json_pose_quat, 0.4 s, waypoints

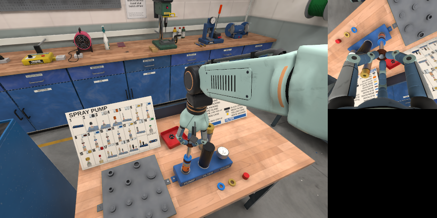R 412 126 243, 1 1 -100, 63 78 1, 17, tips 0 -18 146, 14 9 145, -13 9 145. Base. Camera 62 212 670, 78 2 -62, 3 -100 0
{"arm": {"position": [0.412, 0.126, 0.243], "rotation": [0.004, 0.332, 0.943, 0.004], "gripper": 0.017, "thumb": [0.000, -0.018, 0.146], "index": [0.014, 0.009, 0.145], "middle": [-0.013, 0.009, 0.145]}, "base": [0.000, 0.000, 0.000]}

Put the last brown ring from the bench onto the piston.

{"arm": {"position": [0.412, 0.126, 0.203], "rotation": [0.003, 0.332, 0.943, 0.004], "gripper": 0.003, "thumb": [0.000, -0.009, 0.141], "index": [0.004, 0.002, 0.139], "middle": [-0.003, 0.002, 0.139]}, "base": [0.001, 0.000, 0.000]}
